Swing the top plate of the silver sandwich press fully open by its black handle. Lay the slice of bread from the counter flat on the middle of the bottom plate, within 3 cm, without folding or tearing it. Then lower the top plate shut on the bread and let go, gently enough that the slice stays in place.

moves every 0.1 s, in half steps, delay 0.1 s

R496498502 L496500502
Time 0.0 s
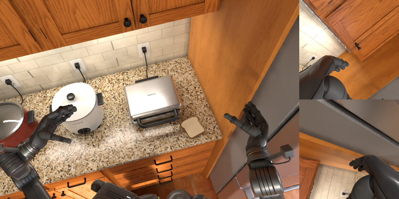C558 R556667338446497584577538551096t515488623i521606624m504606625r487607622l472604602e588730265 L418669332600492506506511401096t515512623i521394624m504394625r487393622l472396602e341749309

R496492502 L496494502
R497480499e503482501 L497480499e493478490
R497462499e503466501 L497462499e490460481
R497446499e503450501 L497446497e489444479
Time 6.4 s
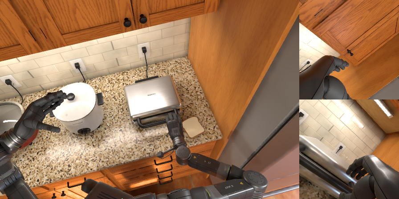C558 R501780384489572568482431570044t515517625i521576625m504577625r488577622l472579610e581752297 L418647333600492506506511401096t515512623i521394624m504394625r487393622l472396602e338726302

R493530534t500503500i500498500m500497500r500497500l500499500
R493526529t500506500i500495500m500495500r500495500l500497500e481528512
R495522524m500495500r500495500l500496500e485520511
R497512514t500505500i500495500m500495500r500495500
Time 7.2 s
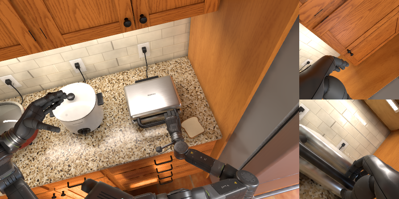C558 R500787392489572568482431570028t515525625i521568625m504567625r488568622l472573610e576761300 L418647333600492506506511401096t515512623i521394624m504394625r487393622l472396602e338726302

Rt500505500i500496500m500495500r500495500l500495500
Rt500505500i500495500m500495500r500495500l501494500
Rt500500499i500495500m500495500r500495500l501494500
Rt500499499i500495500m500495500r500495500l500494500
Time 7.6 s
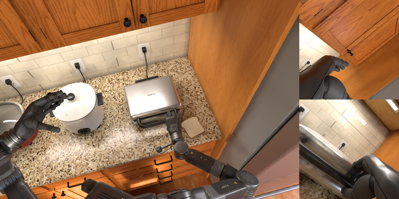C558 R500787392488572568482431570017t515530625i521563625m504561625r488562622l472567610e576761299 L418647333600492506506511401096t515512623i521394624m504394625r487393622l472396602e338726302

Ri500495500m500495500r500495500l500494500
Ri500495500m500495500r500495500l500494500
Ri500495500m500495500r500495500l500499499
Ri500495500m500495500r500495500
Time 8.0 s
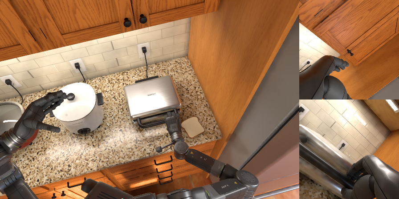C558 R499787392489572569482431570013t515528624i521557625m504555625r488556622l472561610e576761300 L418647333600492506506511401096t515512623i521394624m504394625r487393622l472396602e338726302

Rt500502500i500497500m500500499r500499499l500498499
Rt501506499i500499499m500500499r500498499l500499500
Rt501510498i500497498m500499499r500497499
R499496498t501512497i500496498m500498499r500497499
R499480498r501496498
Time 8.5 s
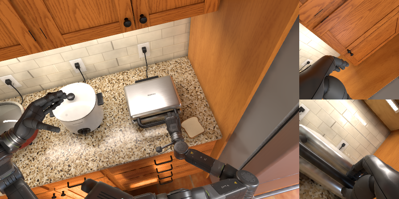C558 R499787392489572568482431570008t515529624i521552625m504552625r487554622l473561609e576761300 L418647333600492506506511401096t515512623i521394624m504394625r487393622l472396602e338726302

R499458498503500501500t501511497m500497499
R499430503
R498412510l499498500
R494394518504502500500
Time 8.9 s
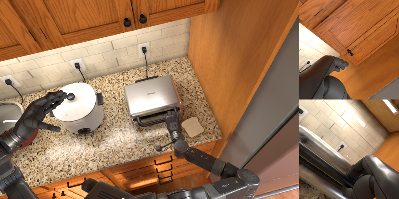C558 R499782393488572569482430569006t515531624i521552625m504551625r488554622l473561609e577758301 L418647333600492506506511401096t515512623i521394624m504394625r487393622l472396602e338726302

R491386525r500497499e500466541
R491384534505500502500l500497499e493472544
R489386541505500502500t500509498l501497499e484478550
R486390549505500502500i499497499l501497499e474488557
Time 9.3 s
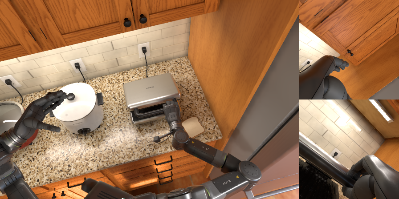C558 R498762398488570570482429568004t515532623i521551624m504550624r488553622l472560609e577752308 L418647333600492506506511401096t515512623i521394624m504394625r487393622l472396602e338726302

R483394557505500502500r500497499e466496562
R482400564505500502500l500499500e457496568
R480404570i500497499e452496571
R478410577506502499500r501497499e445492574
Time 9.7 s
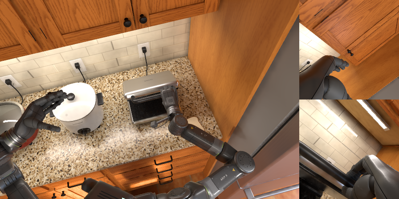C558 R495743410487568572483427566003t515532624i520551624m504549624r487552622l473559609e571751319 L418647333600492506506511401096t515512623i521394624m504394625r487393622l472396602e338726302

R476416582507500501500l500499500e438486574
R475424589507500501500e435484571
R473430594505500502500e431482568
R472438597505500502500e426478566
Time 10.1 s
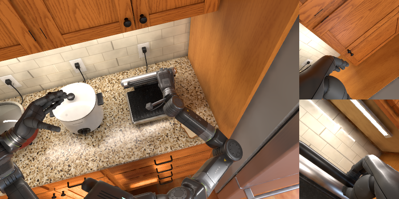C558 R491728426487566574483425564003t515532624i521551624m504549624r488552622l473558609e560749333 L418648333600492506506511401096t515512623i521394624m504394625r487393622l472396602e338726302

R472446601507500501500e423474563
R470456604e420472558
R469464605507502501500i500498499e417468555
R470472602t501510498i500497499m500499500
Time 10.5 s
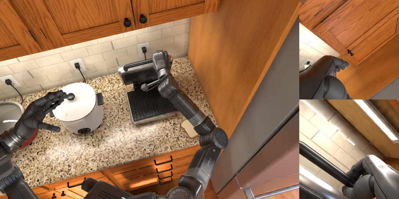C558 R486719446486564576484423562003t515532624i521551624m504549624r488551622l473558609e546744345 L418648333600492506507511401096t515512623i521394624m504394625r487393622l472396602e338726302

R473480594506500499500
R475488580506500499500
R479492568
R482496554
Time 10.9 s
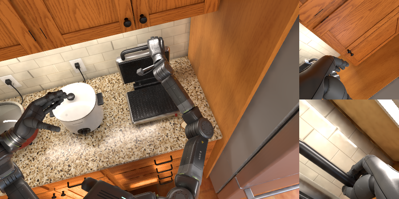C558 R481716465486562577484422560002t515533624i521551624m504548624r488551622l473558609e531737353 L418648333600492506506511401096t515512623i521394624m504394625r487393622l472396602e338726302

R484496544503500501500
R486496532
R488500527504500500500t501507498i500498499
R491498515t500503499i500499500r500499500
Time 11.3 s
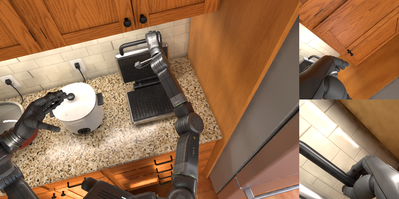C558 R479717475486561578484421559002t515533624i521551624m504548624r488551622l473558609e522732356 L418647333600492506506511401096t515512623i521394624m504394625r487393622l472396602e338726302

R493496505t500499500i500501500m500501500r500501500l500501500
Rt500499500i500501500m500502500r500502500l500502500
Rt501499500i500502500m500503500r500503500l500503500
Rt501499500i500503500m500503500r500503500l500503500
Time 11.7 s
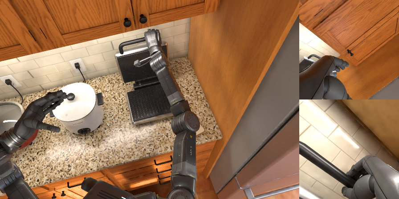C558 R478717478486560579484420558006t514530624i521551624m504549624r488552622l473559609e518730356 L418647333600492506506511401096t515512623i521394624m504394625r487393622l472396602e338726302

Rt501496499i500508500m500507500r500503499l500506500
Rt501490500i500515501m500519502r500516499l500511500
Rt500488500i500517501m500518500r499524500l500512500
Rt500493500m500515500r500520499
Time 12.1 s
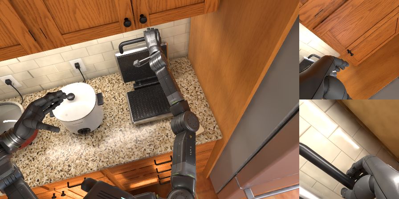C558 R477716478486560579484420558020t515525624i521560625m504559625r488560622l473566609e518730356 L417647333600492506507511401096t515512623i521394624m504394625r487393622l472396602e338726302

R504502494t500499500m500506500r500507499
Rt500503500i500502500m500502500r500497500
R505500496
R503498497m500499500
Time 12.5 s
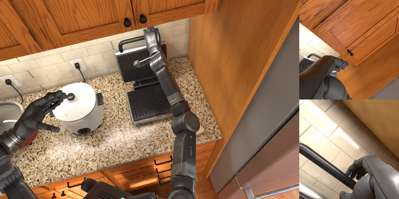C558 R478717477486560579485420558038t515519624i521572625m504573625r487576621l473574609e518731356 L418647333600492506506511401096t515512623i521394624m504394625r487393622l472396602e338726302

Rt500501500
Rr500499500
R501494493t500499500i500502500m500502500r500501500l500502500
R502484480
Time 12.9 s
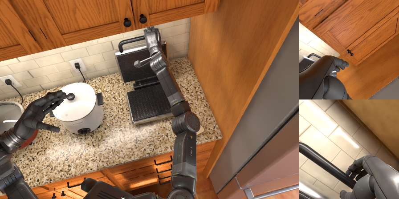C558 R478717477486560579484420558036t515521624i521572625m504572625r487573622l473575609e519731356 L418647333600492506506511401096t515512623i521394624m504394625r487393622l472396602e338726302

R508472462t500497500i500503500m500504500r500503500l500504500
R512460443496500502500t500497500r500503500
R520462424493502503500t500497500i500503500m500503500r500503500l500503500
R531476409485504506500t500495500i500505500m500504500r500505500l500505500e575514477
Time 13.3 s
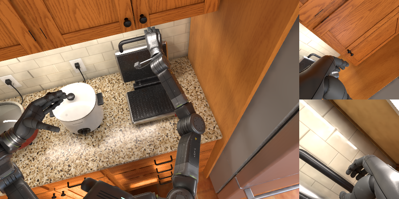C558 R479712470486561578485421559043t515518624i521576625m504576625r487576622l473579609e524733355 L417648333600492506506511401096t515512623i521394624m504394625r487393622l472396602e338726302

R542502399480504509500t500497500i500503500m500502500r500503500l500503500
R552522397476504510500t500492500i500507500m500507500r500507500l500506500
R555536400474506511500t500497500i500502500m500502500r500502500l500502500
R557542404474506511500t500493500i500506500m500507500r500506500l500506500
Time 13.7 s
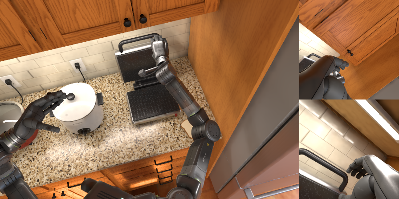C558 R488713451485569570491428569055t515512624i521582626m504582625r487582622l472585609e540737349 L418647333600492506506511401096t515512623i521394624m504394625r487393622l472396602e338726302

R556544407476504510500
R556550407475504508500i500504500m500504500e580506444
R556554407475504508500
R557556408475506508500
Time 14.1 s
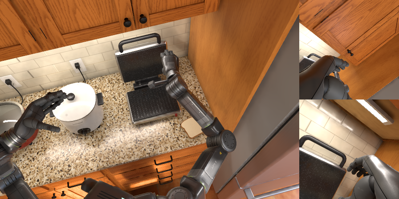C558 R499723433483578560498439579064t515507624i521586626m504587625r487587622l472589609e555741340 L418647333600492506506511401096t515512623i521394624m504394625r487393622l472396602e338726302

R556558411476506510500
R554560414476504510500
R555564415478504509500
R553566416478504509500
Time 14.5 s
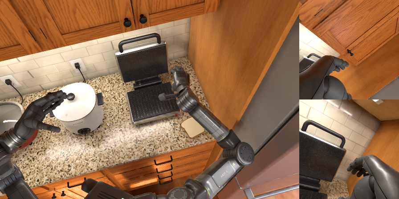C558 R509735416479585548505452587065t515507624i521587626m504587625r487587622l472589609e570741326 L418647333600492506506511401096t515512623i521394624m504394625r487393622l472396602e338726302

R552566419477506508500
R551568420475504508500
R549572422478504509500
R548578425478504509500
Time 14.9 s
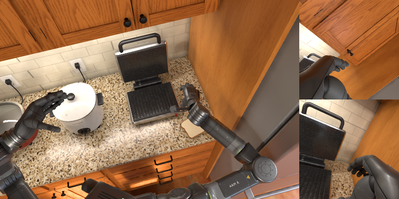C558 R520748400476590536510465593065t515507624i521587626m504587625r487587622l472589609e583730307 L418647333600492506506511401096t515512623i521394624m504394625r487393622l472396602e338726302

R546582428478506509500e514388426
R542584434476506510500
R537586443478506509500
R529582457481504506500
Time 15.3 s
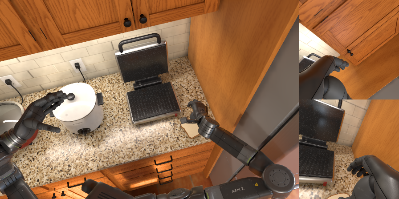C558 R528765386470592524515480597065t515507624i521587626m504587625r487587622l472589609e588709292 L418647333600492506506511401096t515512623i521394624m504394625r487393622l472396602e338726302

R519576468483502505500
R508560483486502504500
R501544493491502504500
R497522499
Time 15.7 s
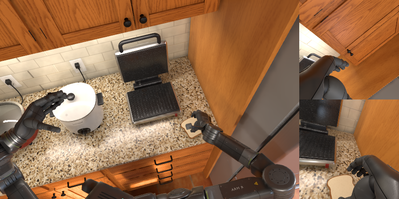C558 R532778380467593515518491598065t515507624i521587626m504587625r487587622l472589609e587706291 L418647333600492506506511401096t515512623i521394624m504394625r487393622l472396602e338726303

hold
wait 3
R497498499
R496496500
R494496502
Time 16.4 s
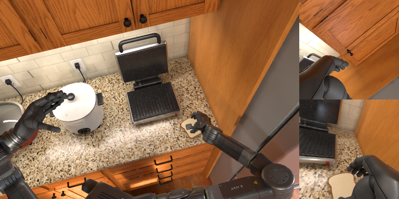C558 R532781380467593514518492598065t515507624i521587626m504587625r487587622l472589609e588708292 L418647333600492506506511401096t515512623i521394624m504394625r487393622l472396602e338726303

R494496502
hold
hold
R491514499
R485530500
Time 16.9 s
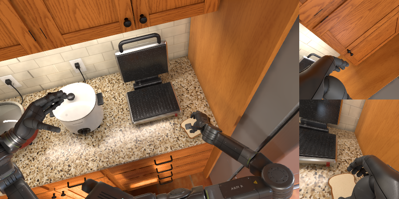C558 R531780381467593514518492598065t515507624i521587626m504587625r487587622l472589609e588708292 L418647333600492506506511401096t515512623i521394624m504394625r487393622l472396602e338726302

R480546500
R481550502502502499500
R483550501
R485546500
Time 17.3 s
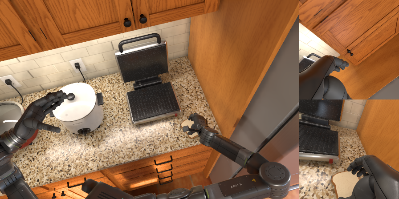C558 R528788381467593514518492598065t515507624i521587626m504587625r487587622l472589609e588715295 L418647333600492506506511401096t515512623i521394624m504394625r487393622l472396602e338726302

R488538498499502498500
R490534498
R493528499500502500500
R496524500
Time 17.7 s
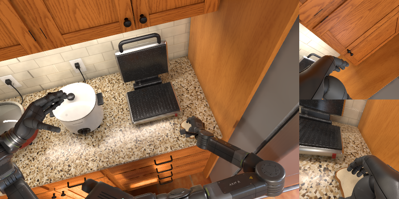C558 R526796381467593515519492598065t515507624i521587626m504587625r487587622l472589609e587721298 L418647333600492506506511401096t515512623i521394624m504394625r487393622l472396602e338726302

R497520499
R498514496
R503508486
R510502472
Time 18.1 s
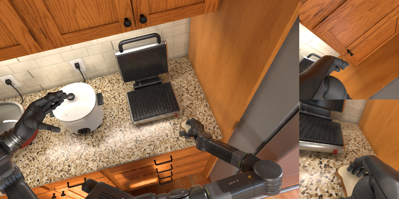C558 R526801381467593515520492598065t515507624i521587626m504587625r487587622l472589609e587724299 L418647333600492506506511401096t515512623i521394624m504394625r487393622l472396602e338726302

R515498459
R519498453
R519498453
R519498453502500499500
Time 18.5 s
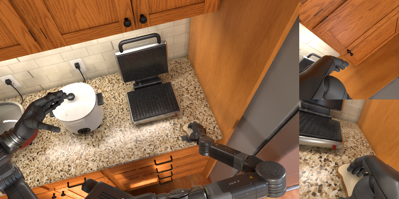C558 R528801374467593515520491598065t515507624i521587626m504587625r487587622l472589609e587718296 L418647333600492506506511401096t515512623i521394624m504394625r487393622l472396602e338726303

R513502460505500496500
R508504468512502493500
R504508479519502488500
R501510482524502485500
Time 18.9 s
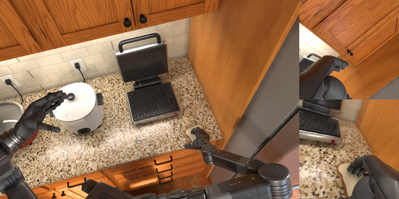C558 R532802367469593518520487597065t515507624i521587626m504587625r487587622l472589609e588712293 L418647333600492506506511401096t515512623i521394624m504394625r487393622l472396602e338726303

R499514483528502484500
R497516484532502482500
R496516486533504481500
R495516489533504481500
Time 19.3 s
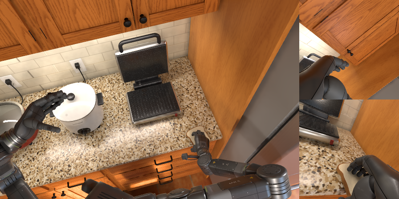C558 R533804364480591536519468593065t515507624i521587626m504587625r487587622l472589609e588717294 L418647333600492506506511401096t515512623i521394624m504394625r487393622l472396602e338726303

R496514491533506481500
R499514492533506481500
R499514494533508481500
R498514494532508482500
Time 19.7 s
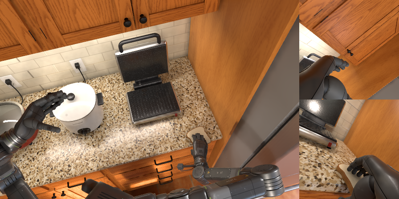C558 R533807363492582556517446582065t515507624i521587626m504587625r487587622l472589609e587728298 L418647333600492506506511401096t515512623i521394624m504394625r487393622l472396602e338726303

R498512496529508486500
R498508496523506488500
R497506499518504490500
R497504499515504494500
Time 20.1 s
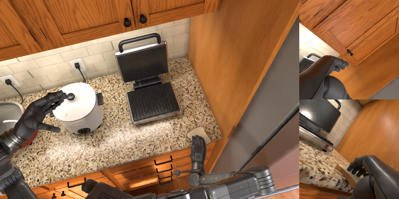C558 R533809363503570571514429569065t515507624i521587626m504587625r487587622l472589609e584740300 L418647333600492506506511401096t515512623i521394624m504394625r487393622l472396602e338726303

R498502501
hold
hold
hold
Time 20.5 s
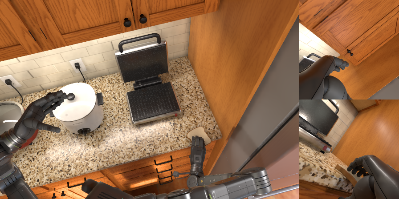C558 R533810363506566575514425564065t515507624i521587626m504587625r487587622l472589609e583744300 L418647333600492506506511401096t515512623i521394624m504394625r487393622l472396602e338726303

hold
R500500500
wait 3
R500490500t500502500r500496500l500496500
R502482499t500504500i500499500m500499500r500495500l500495500
R504480498t500503500i500498500m500498500r500499500l500501500
R506486499t500505500i500496500m500495500r500495500l500498500
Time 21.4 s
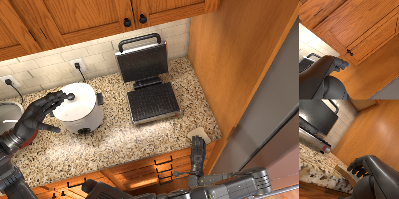C558 R534808363506566575514425565063t515509624i521587626m504587625r487584622l473585610e584743300 L418647333600492506506511401096t515512623i521394624m504394625r487393622l472396602e338726303

R510490502t500505500i500496500m500495500l500496500
R512492503i500495500m500495500r500495500l500494499
R515494504t500504500i500495500m500495500r500496500
R518494506t500504500i500495500m500495500r500495500l500496500
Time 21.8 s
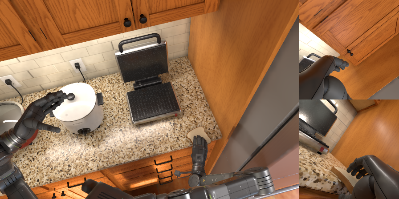C558 R535807363506566575514425564053t515514624i521582626m504582625r487579622l473582609e584740300 L418647333600492506506511401096t515512623i521394624m504394625r487393622l472396602e338726303

R518494507t500504500i500495500m500495500r500495500l500495500
R518492507t500504500i500495500m500495500r500495500l500494500
R515492504t500504500i500495500m500495500r500496500l500495500
R510492502t500504500i500494500m500495500r500495500l500494500
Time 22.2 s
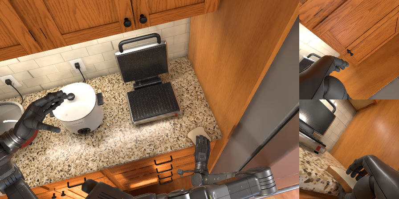C558 R539806365505566575514425564042t515518624i521575626m504575625r487573622l472576609e585737299 L418647333600492506506511401096t515512623i521394624m504394625r487393622l472396602e338726303

R504490498t500504500i500494500m500495500
R501486497t500504500i500494500m500495500r500495500l500495500
R498484494t500504500i500495500m500495500
R498484494t500504500m500496500
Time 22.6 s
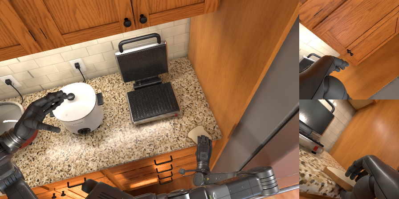C558 R541804365506566575514425564031t515523624i521568626m504569625r487568622l472570609e586734299 L418647333600492506506511401096t515512623i521394624m504394625r487393622l472396602e338726303

Rt500504500l500499500
Rt500502500i500498500r500496500l500496500
Rt500502500i500497500r500493500l500493500
Rt500504500i500495500m500495500r500495500l500496500
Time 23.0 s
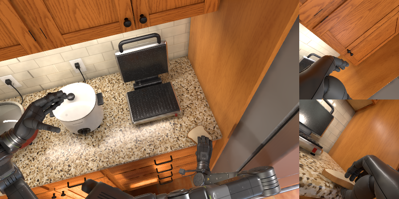C558 R541802364506566575514425564023t515527624i521565626m504565625r487565622l472567609e586733298 L418647333600492506506511401096t515512623i521394624m504394625r487393622l472396602e338726303

Rt500505500i500494500r500494500l500495500
Rt500505500i500494500m500495500l500496500
Rt499505500m500495500
Rt499505500
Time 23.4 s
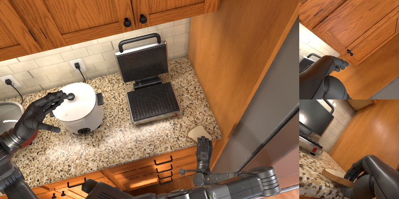C558 R541802364506566575514425564013t516531625i521558626m504560625r487557622l472560609e586733298 L418647333600492506506511401096t515512623i521394624m504394625r487393622l472396602e338726303

Rt500506500m500497500
Rt500504499i500496499m500499500r500494500l500494500
Rt501504498i500495499m500499499r500493500l500493500
Rt500503499m500498499
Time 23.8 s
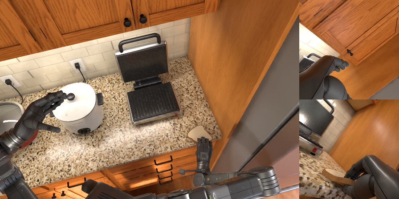C558 R541802364506566575514425565006t515535625i521556626m504557626r487555622l472557609e586733298 L418647333600492506506511401096t515512623i521394624m504394625r487393622l472396602e338726303

Rr500497499l501497500
hold
hold
hold
R495480504
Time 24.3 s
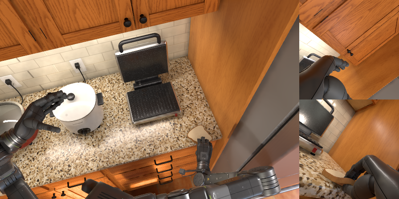C558 R541802364506566575514425564004t515536624i521554625m504555625r487549621l473551609e586733298 L418647333600492506506511401096t515512623i521394624m504394625r487393622l472396602e338726303

R493460509
R491438515499498498500
R487428521500496500500
R479418528500492500500
